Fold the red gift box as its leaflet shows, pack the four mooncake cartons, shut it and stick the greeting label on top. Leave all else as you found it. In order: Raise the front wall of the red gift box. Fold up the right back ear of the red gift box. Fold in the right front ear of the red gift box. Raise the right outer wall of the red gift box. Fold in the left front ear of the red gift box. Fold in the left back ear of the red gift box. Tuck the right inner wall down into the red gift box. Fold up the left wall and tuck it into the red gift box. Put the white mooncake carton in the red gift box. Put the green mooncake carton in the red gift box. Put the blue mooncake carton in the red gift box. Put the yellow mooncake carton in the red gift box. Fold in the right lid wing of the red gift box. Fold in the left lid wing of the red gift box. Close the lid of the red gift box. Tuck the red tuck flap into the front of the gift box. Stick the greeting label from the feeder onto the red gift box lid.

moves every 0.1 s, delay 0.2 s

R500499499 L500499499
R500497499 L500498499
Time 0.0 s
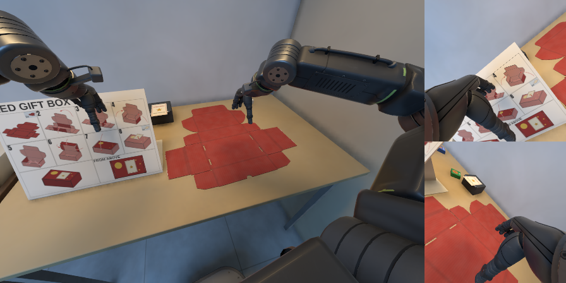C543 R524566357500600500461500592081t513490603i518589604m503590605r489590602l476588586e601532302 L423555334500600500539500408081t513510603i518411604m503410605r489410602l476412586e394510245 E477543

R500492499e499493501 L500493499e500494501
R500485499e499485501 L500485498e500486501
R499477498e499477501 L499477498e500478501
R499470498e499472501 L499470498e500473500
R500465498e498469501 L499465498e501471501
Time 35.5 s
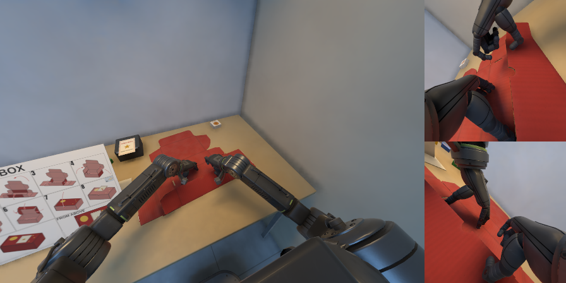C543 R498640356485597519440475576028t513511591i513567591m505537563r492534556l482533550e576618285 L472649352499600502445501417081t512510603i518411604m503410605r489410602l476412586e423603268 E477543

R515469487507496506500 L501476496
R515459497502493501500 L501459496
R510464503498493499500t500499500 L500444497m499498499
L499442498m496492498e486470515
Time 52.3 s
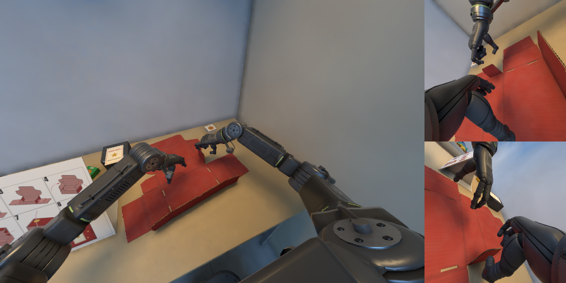C543 R491627369478597508405477520028t513511591i513567591m505537563r492534556l482533550e573597310 L462627340498600495453495412081t512510603i518411604m503411605r489410602l476412586e407594263 E477543

R518496486497515497500
hold
R503499496
hold
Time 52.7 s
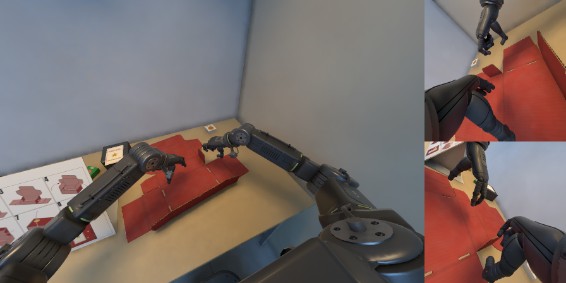C543 R499625364484598508411482541028t513511591i513567591m505537563r492534556l482533550e584594306 L462627340498600495453495412081t512510603i518411604m503410605r489410602l476412586e407594263 E477543

hold
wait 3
R499498497500501500500
R499498496
hold
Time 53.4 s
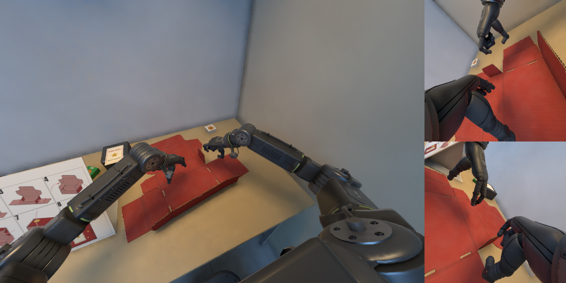C543 R500625363484598508411483542028t513511591i513567591m505537563r492534556l482533550e585594305 L462627340497600495453495412081t512510603i518411604m503410605r489410602l476412586e407594263 E477543

hold
hold
hold
hold
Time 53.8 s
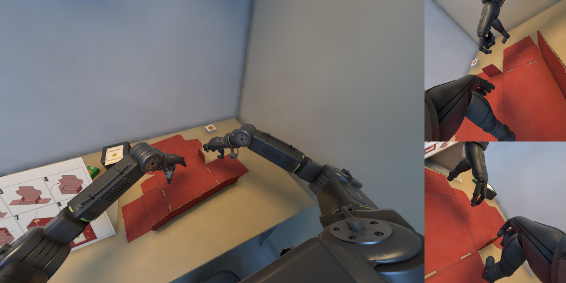C543 R499625362484598508411483543028t513511591i513567591m505537563r492534556l482533550e586594305 L462627340497600495453495412081t512510603i518411604m503410605r489410602l476412586e407594263 E477543

hold
Le499496500
Re498496500 Le500494499
R499500499e497493499 L499500499e501492498
Re497490498 Le502490497
Re497488497 Le503488496
Re496486496 Le504486496
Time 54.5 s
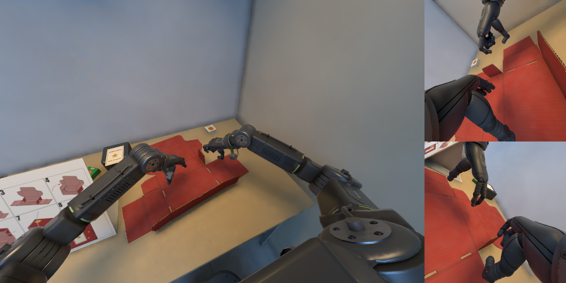C543 R499627363484598508411483543028t513511591i513567591m505537563r492534556l482533550e585594305 L462629340497600495453495412081t512510603i518411604m503410605r489410602l476412586e407594263 E477543

Re496484495 Le505485495
R500500498e495483495 Le505483495
Re495483496 Le505483495
Re494483496 Le505483496
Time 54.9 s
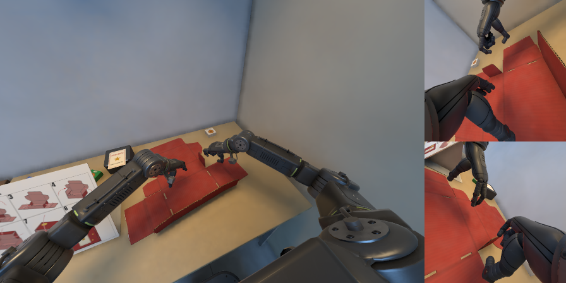C543 R499633363484598508411483543028t513511591i513567591m505537563r492534556l482533550e585597303 L462636340498600495453495412081t512510603i518411604m503410605r489410602l476412586e408597261 E477543

Re494483496 Le506483496
Re494484497 Le506484497
R500499499e494486497 Le505485497
Re495488498 L500499498e504487498
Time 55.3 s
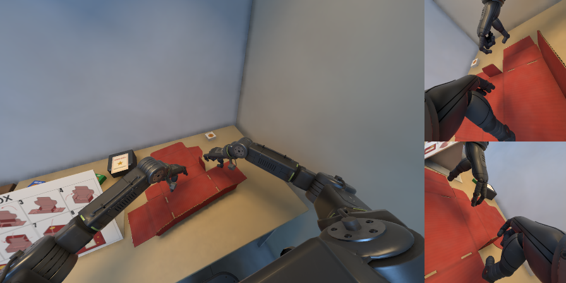C543 R499642362484598508411483543028t513511591i513567591m505537563r492534556l482533550e583600302 L462644340498600495453494412081t512510603i518411604m503410605r489410602l476412586e409600260 E477543

R500498499e495491499 Le504490499
Re496494499
hold
hold
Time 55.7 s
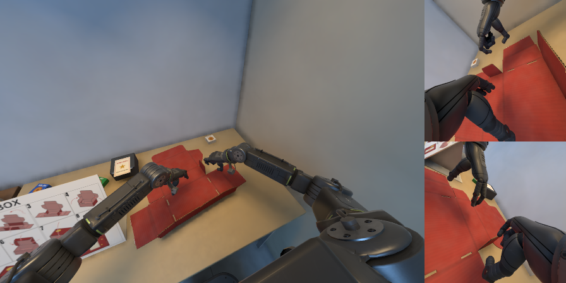C543 R499649363484598508411483543028t513511591i513567591m505537563r492534556l482533550e582602301 L462651340498600495453494412081t512510603i518411604m503410605r489410602l476412586e411602259 E477543

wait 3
R499498499 L499498499
R497499499 L497498499 B499499499
R494499500500499500500 L494499500500499500500 B498498498
R491499501 L491499500 B496497496
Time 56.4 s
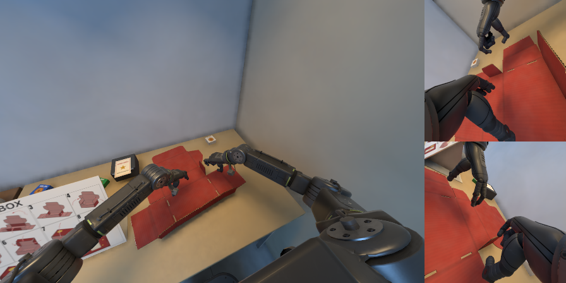C543 R499650362484598508411483543028t513511591i513567591m505537563r492534556l482533550e582602301 L462652340498600495453495412081t512510603i518411604m503410605r489410602l476412586e411603259 E477543

R487498502500498500500 L488499501500498500500 B495496494
R483498503 L485499501 B493495493
R479499504500498500500 L481499501501498500500 B492494492
R476499505501498500500 L478499502501498500500 B491493491
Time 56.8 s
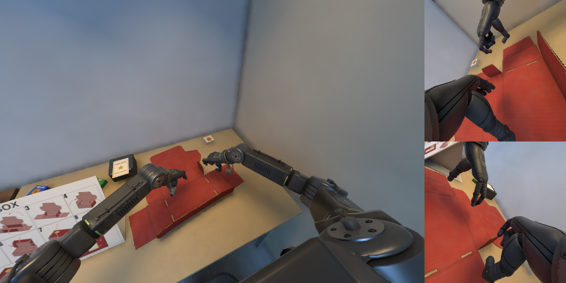C543 R497650363484598507411483542028t513511591i513567591m505537563r492534556l482533550e580603301 L460652340498600495454494411081t512510603i518411604m503410605r489410602l476412586e410602258 E477543

R473499505501497500500 L475499502500497500500 B490493490
R470499506 L473499503500497500500 B489492489
R468499505500497500500 L470499502500497500500 B489491488
R466498506500497500500 L468499502500497500500 B488491488
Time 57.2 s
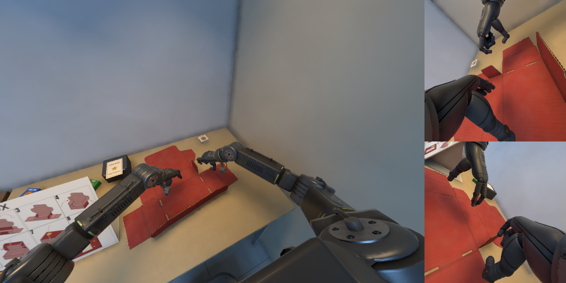C543 R490650365484598507410483540028t513511591i513567591m505537563r492534556l482533550e573604304 L453652341498600495456495410081t512510603i518411604m503410605r489410602l476412586e407601257 E477543

R465499506500497500500 L467499502500497500500 B488491487
R463499506500497500500 L466499501500496500500 B487490487
R463499506501497500500 L466499501500496500500 B487490487
R463498505501496500500 L467499501500496500500 B487490487
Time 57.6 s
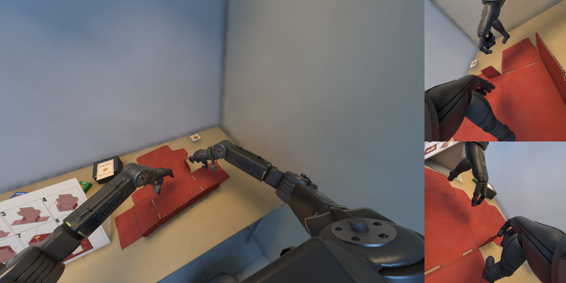C543 R480650367484599506409483537028t513511591i513567591m505537563r492534556l482533550e564605307 L445652342498600495459495409081t512510603i518411604m503410605r489410602l476412586e405600255 E477543

R463498505 L466500501 B488491487
R464499504500497500500 L467500501500497501500 B488491487
R465499504500497500500 L468499500500497501500 B488491488
R467498503501497500500 L470499500501497500500 B489491489
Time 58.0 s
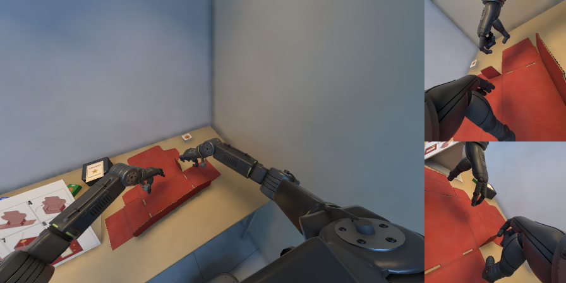C543 R467650370484598506407483533028t513511591i513567591m505537563r492534556l482533550e550604311 L432652343499600495463495407081t512510603i518411604m503410605r489410602l476412586e401598253 E477543

R470498502501497500500 L473498499501497500500 B490492490
R473498502 L475499500500497500500 B491493490
R476498502501498500500 L478499499 B492494491
R479499501500498500500 L481500499500498500500 B493495493
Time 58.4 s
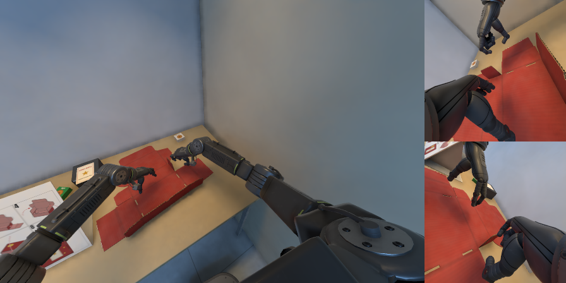C543 R456650371484599505406483530028t513511591i513567591m505537563r492534556l482533550e539602313 L422652343498600495466495406081t512510603i518411604m503410605r489410602l476412586e398597252 E477543

R483499500 L485499499 B495496495
R487499500 L488499499 B496497496
R491499500501499500500 L491499499500499501500 B497498497
R495499499
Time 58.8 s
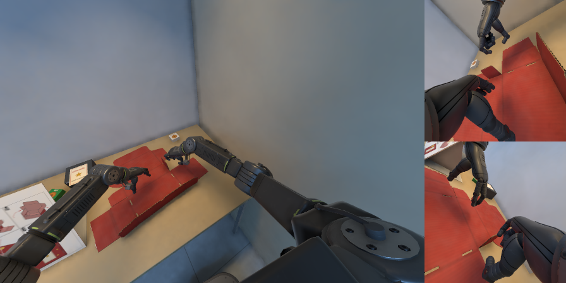C543 R449650372483599504405483527028t513511591i513567591m505537563r492534556l482533550e530599314 L416652343499600495468495405081t512510603i518411604m503410605r489410602l476412586e397596251 E477543

hold
hold
hold
hold
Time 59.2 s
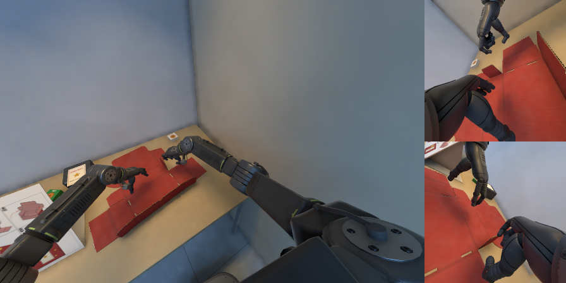C543 R446650372483598505405483526028t513511591i513567591m505537563r492534556l482533550e527598314 L413652343498600495469495405081t512510603i518411604m503410605r489410602l476412586e397596251 E477543

hold
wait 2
E504501
E523507
E554516
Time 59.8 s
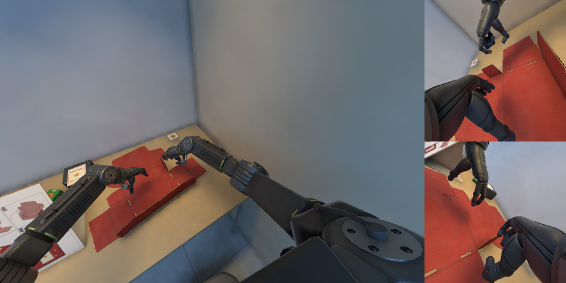C543 R446650372483598505405483526028t513511591i513567591m505537563r492534556l482533550e527598314 L414652343498600495469495405081t512510603i518411604m503410605r489410602l476412586e397596251 E477543

E587526
E609532
E614534
E601530
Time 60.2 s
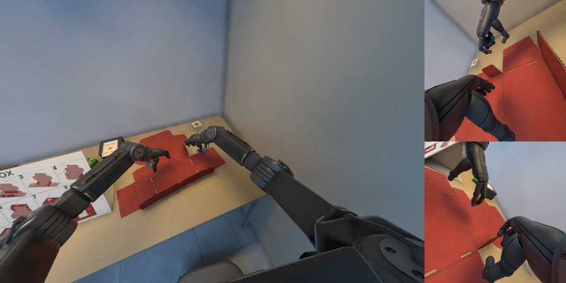C547 R483648382485598509414483549028t513511591i513567591m505537563r492534556l482533550e547596305 L444651361497600496447495416081t512510603i518411604m503410605r489410602l476412586e405594276 E491547

E570521
hold
hold
hold
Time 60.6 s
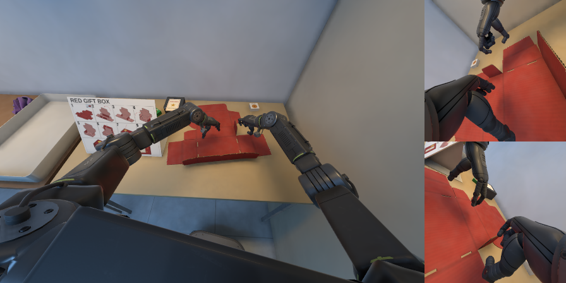C554 R544646377490598514441483579028t513511591i513567591m505537563r492534556l482533550e573594281 L500648374495600497418495443081t512510603i518411604m503410605r489410602l476412586e431592310 E514554

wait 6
Rt501499502i500502503m500500502
Rt501494508i500508509m499501514r500499507l500499502
Rt501487512i502516512m498517533r499506530l501498516
Rt500482510i504517509m498537539r497532545l498515536
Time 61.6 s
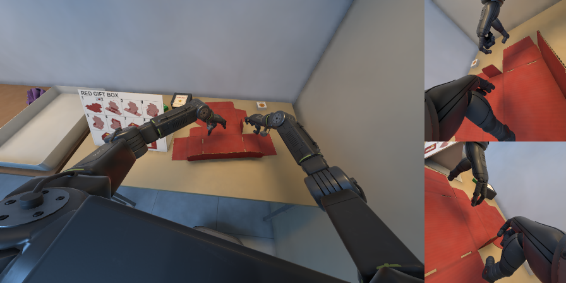C555 R548646376490598514443483580029t513511591i513568592m505537563r492534556l482533550e574594279 L505648374495600497416495446081t512510603i518411604m503410605r489410602l476412586e434592313 E516554

Rt500484505i505512504m499546528r498553537l494545536
Rt500491501m500537510r499544518l492553520
Rt499497500m500521500r500528502l496537502
Rt499499500m500509499r500513499l500515495
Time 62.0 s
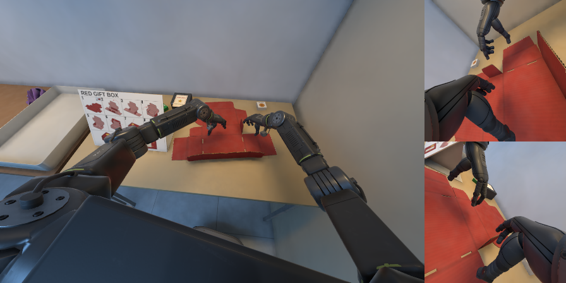C555 R549646376490598514443483580072t514493603i516588604m503568605r490560601l480546586e574594279 L505648374495600497416495446081t512510603i518411604m503410605r489410602l476412586e434592313 E516554

Rt499499500m500504500l501508496
Rr500503499l500505497
Rl500504498
hold
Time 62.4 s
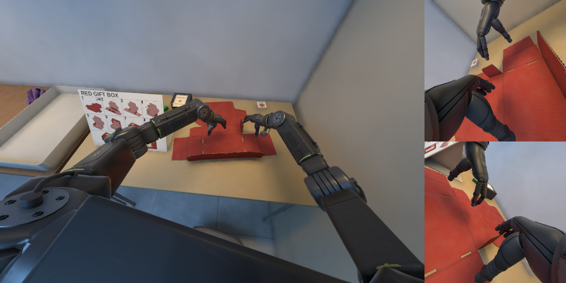C555 R548646376490598514443483580081t513490603i518589604m503589605r489589603l477584587e574594279 L505648374495600497416495446081t512510603i518411604m503410605r489410602l476412586e434592313 E516554

hold
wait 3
R506496486501504500500t500504501i500495501m500495500r500495500l500496502 L501519500500499500500
R512493474502507501500t500510501i500490501m500489500r500489500l500492504 L502538501
R517492463503510501500t500511501i500487501m500488500r500488500l500492504 L502551501
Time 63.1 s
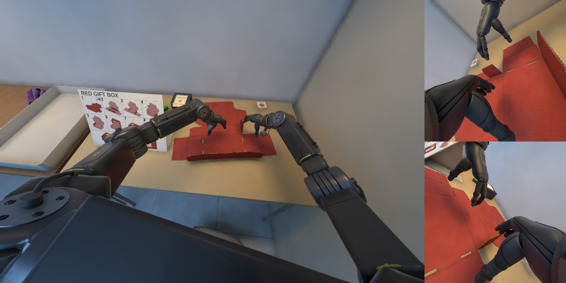C555 R549646376490598514443483580081t513490603i518589604m503590605r489590602l477588585e574594279 L505648374495600497416495446081t512510603i518411604m503410605r489410602l476412586e434592312 E516554

R518493459503511502500t500513500i500489500m500488500r500488500 L502551499
R517495457503511502500t500512500i500489500m500488500r500488500l500494503 L500542498
R516497457503511502500t500512500i500490500m500488500r500489500l500489502 L498532497
R516500458502511502500t500509500i500496500m500497500r500494500 L497524497
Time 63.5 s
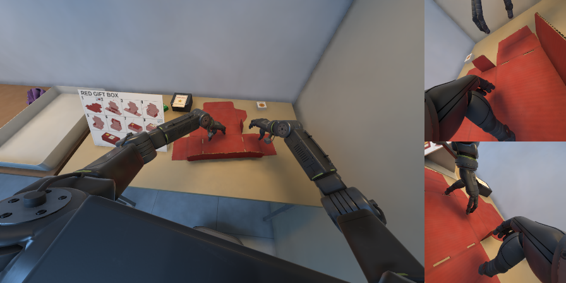C555 R554644365491598519453480586059t513503605i518574606m503575605r489575602l477580590e585600267 L505664375495600497416494445081t512510603i518411604m503410605r489410602l476412586e440596311 E516554

R516503458502512502500t500501500m500499500r500499500l500497500 L497519497
R516507458502512502500t500502500i500497500m500498500r500499500l500497500 L497516497
R515510460503512501500t501513498i500490499m500494499
R513513462503511501500t500501500i500498500m500498500l500497500 L498513498m500501503
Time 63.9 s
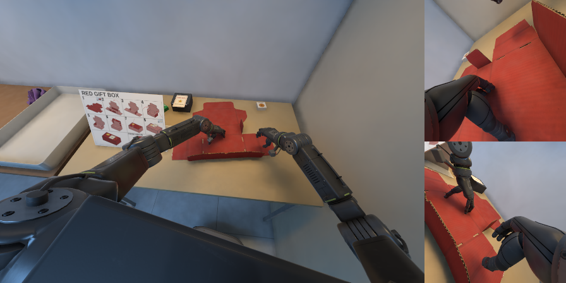C554 R559644353492597523465476590044t513512605i518568606m503569605r489567602l477571592e593606253 L505670376497600499416497445081t512510603i518411604m504410603r489410602l476412586e444599311 E516554

R510516463502511501500m500499500r500499500
R506519465502512501500i500504500
R503521468502512501500 Lm499501504
R501516478t500499500
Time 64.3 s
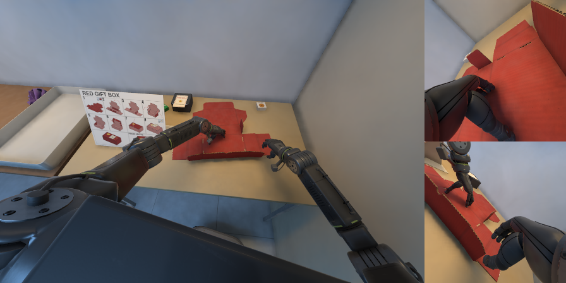C554 R563648340494596527477473593038t513515604i518564606m503565605r490566602l477567592e595611239 L505670376499600500416499445081t512510603i518411604m504410603r489410602l476412586e444600311 E516554

Lm499501504
R501504497 Lm499501504
R501502501500501500500
hold
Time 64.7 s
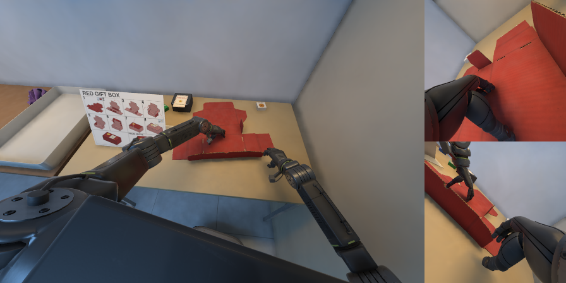C554 R564652333496596529485471594040t513513605i518565605m503565605r490566602l477567592e592615229 L506670377499600501416500445081t512510603i518411604m503410604r489410602l476412586e444600311 E516554

hold
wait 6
R500504502
R499516502
R499528503
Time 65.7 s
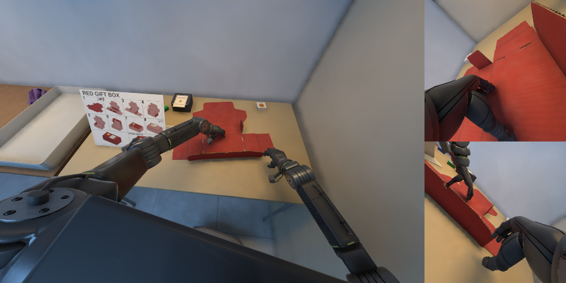C554 R564652333496596529486470595040t513513605i518565605m503565605r490566602l477567592e592615228 L506670377500600501416500445081t512510603i518411604m503410605r489410602l476412586e444600311 E516554

R500531509
R501526517
R501513527
R498500534
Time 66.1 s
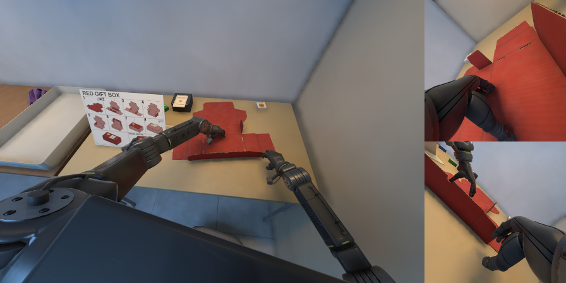C554 R564659334496596529486471595040t513513605i518565605m503565605r490566602l477567592e590616229 L506670377500600501416500445081t512510603i518411604m503410605r489410602l476412586e444600311 E516554

R492492536
R485489535499500500500m500501500 Lm499500502
R476489529496500499500
R470489521492500499500m500502500
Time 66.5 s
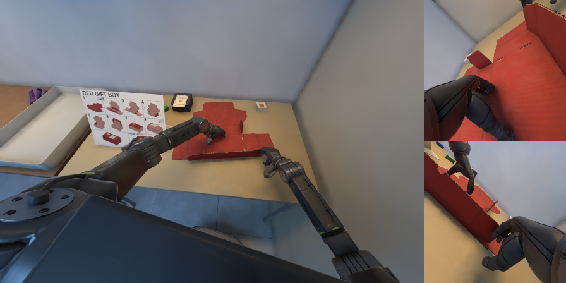C554 R563661343496596529486471595039t513513605i518565605m503564605r490566602l477567592e587616237 L505670377500600501416500445081t512510603i518411604m503410605r489410602l476412586e444600311 E516554

R466490509487500498500
R463491500484499498500i501506501
R470495498486499498500i501507501 Lm501500502
Ri502508501 Lm502500502
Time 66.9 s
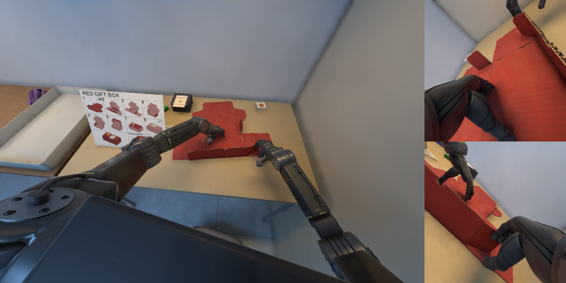C554 R557657349497597524486475596036t513513605i517560605m502564605r490566602l477567592e582616247 L505669377499600501416500445081t512510603i518411604m502410605r489410602l476412586e443600311 E516554

Ri502509500m502504501
R494504503i502510500 Lm502500502
Ri503511501m502505502 Lm502501502
Ri503512501m503505502
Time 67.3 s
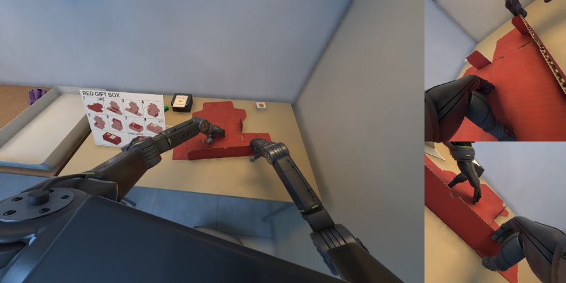C554 R549655348499599512487488598036t513513605i516560605m502563604r490566602l476568592e579616251 L505669377500600502417501445081t512510603i518411604m502410605r489410602l476412586e443600311 E516554

Rm503505502 Lm503501503
Ri504511500
R493505504t500504500i502501500m501498500r500496500l500496500
R483506504t500505500i501496500m500495500r500495500l500495500 Lm503501503
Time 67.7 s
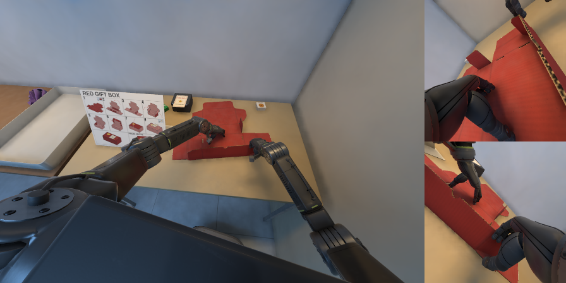C554 R549654348499599512487488598038t513513605i517563605m503565606r490566602l476568592e578616251 L505669377500600502417501445081t512510603i518411604m502410604r489410602l476412586e443600311 E516554

R474507503t500505500m500494499r500495500l500495500
R472509502t500505500i501497501m501495500r500495500l500495500 Lm503501503
R474510502t500504500i502498501m501496501r500495500l500495500 Lm505501503
R479512502t500504500i502499501m501498501r500495500l501495500
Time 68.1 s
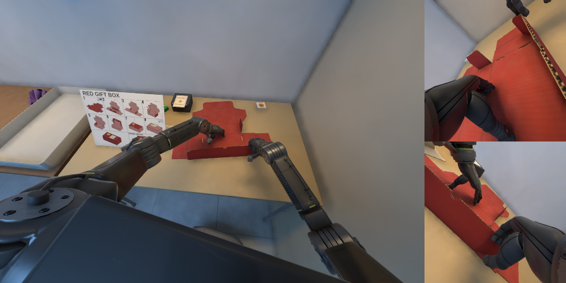C554 R547654348499599513487487598027t513517605i516556604m502558605r490562602l476563592e576617251 L505669377499600502417500444081t512510603i518411604m501410605r489410602l476412586e443600311 E516554

R484513502t500505500i501497501m501500503r500495500l501495500
R485514502t500505500i500498501m501501504r500495500l500495500
R484514502t500505500i500498501m501502504r500495500l500495500 Lm507501502
R485514503t500506500i500498501m501502504r500496500l500495500
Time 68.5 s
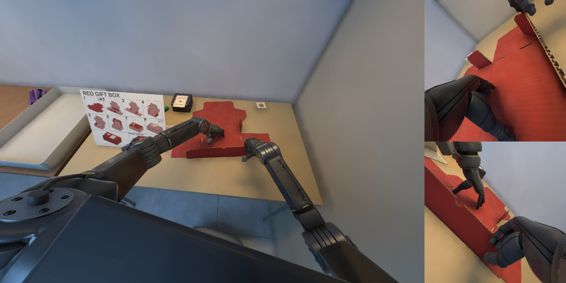C554 R542654348499599513487487598013t513522605i517549604m502545601r489555602l477557592e574618252 L504670378499600502417500444081t512510603i518411604m500410605r489410602l476412586e443600312 E516554

R487514503t500506500i500497501m500502504r500496500l500495500 Lm508501502
R489514503t500506500m500502505r500496500l500495500 Lm509501502
R490514503t500506500m500503505r500497501l500495500 Lm510501502
Rt500506500r500497501l500495500
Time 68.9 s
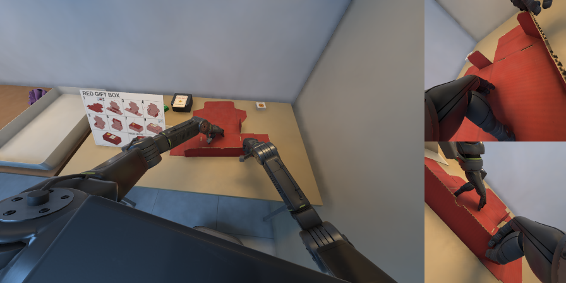C554 R540654349499599513487487598000t513528605i517543605m503538601r490547601l477551592e572618252 L504670378499600502417500444081t512510603i518411604m499410605r489410602l476412586e443600311 E516554

R499502503500500500500t499502500i500507501m499511505r500502501l501500500 L499503503499500500500m511501502
Ri501509501m499514505l500502500
Ri501510501m499516505 Lm511502501
R499503501t500501499i501510500m500516506l500501500
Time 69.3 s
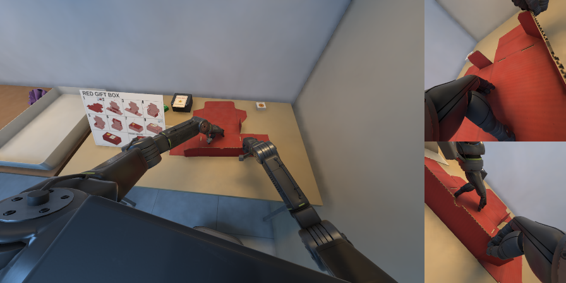C554 R539654349499599513487487598000t513532606i517541605m504535601r490544602l477546592e572618253 L504670378499600502418500443081t512510603i518411604m500410605r489410602l476412586e442600311 E516554

Ri501510499m500516506 L500503498498501502500m505503500
Ri501510499m501514506
Ri500506499m501513505r500499500 Lm503503500
Ri500502500 Lm502503501
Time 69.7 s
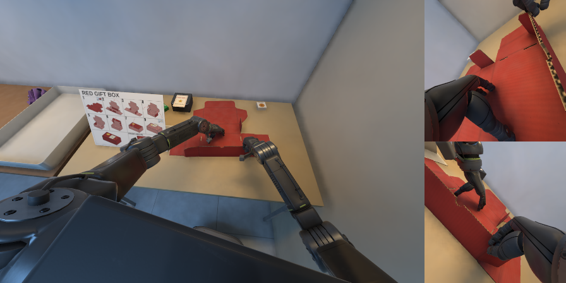C554 R540653348500599514487486598000t513533605i518548606m503544603r490547602l477548592e573618251 L504669378500600503418502443081t512510603i518411604m509410606r489410602l476412586e442600310 E516554

Rm501509504 L500505498
Ri500498501m501508504 Lm501503501
Ri500497501 Lm500503501
Ri499495500m501507503 Lm500503501
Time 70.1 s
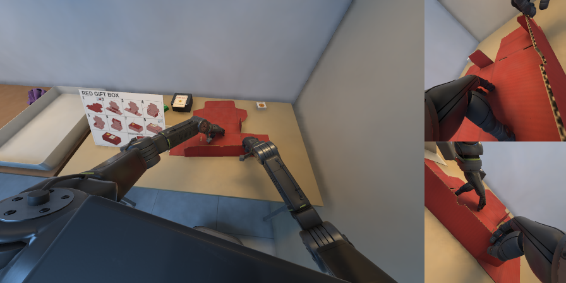C554 R540653348500599514487486598005t513533604i518552605m504548606r490546602l477548592e573618251 L505669378500600503418502443081t512510603i518411604m508410605r489410602l476412586e442600310 E516554

Ri499495500m501507503 Lm500503501
Rm500506503 Lm499503501
Ri500498500
Rm500507503 Lm499503501
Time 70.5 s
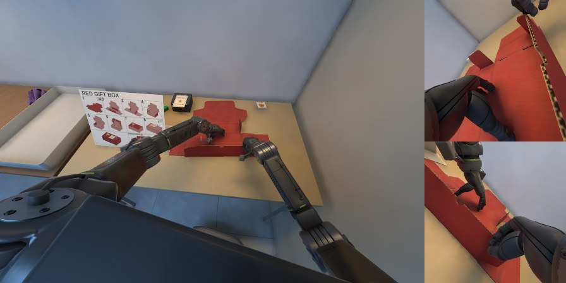C554 R540653349500599514487486598001t513533604i517547605m504547606r490546602l477548592e573618251 L505669378500600503418502443081t512510603i518411604m507410605r489410602l476412586e442600310 E516554

Lm498503501
Rm500508503
Lm498503501
Lm497502501
Rm500508502
Lm496503501
hold
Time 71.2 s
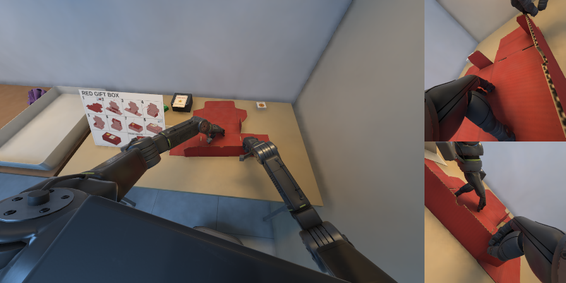C554 R540653349500599514487486598000t513533604i517546605m504545606r490546602l477548592e572618251 L505669377500600503417501444081t512510603i518411604m505410605r489410602l476412586e443600310 E516554

Rm500509503 Lm496503501
hold
Rm500509504
hold
Lm499503502
Rm499509504
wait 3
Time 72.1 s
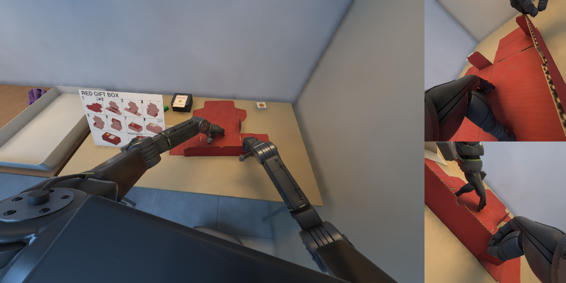C554 R540653348500599514487486598000t513533604i517546605m503546605r490546602l477548592e573618251 L505669377500600503417501444081t512510603i518411604m503410606r489410602l476412586e443600310 E516554

Lm499503501
hold
Rm500508503
R500503499t500494500i500505500m500515502r500506500l500506500 L498498498499501502500
R501499496t500489500i500511500m501517501r500512500l500508500 L498488495499502503500
R502495493t500484500i500515500m501530500r500516500l499514500 L497484487501506505500m500503500
R503491490t500485500i500515500m501524499l500511501 L496485476503511507500m501501500
R505489487500500500500m501520497r500509500l500511500 L496492465505515508500m501498499
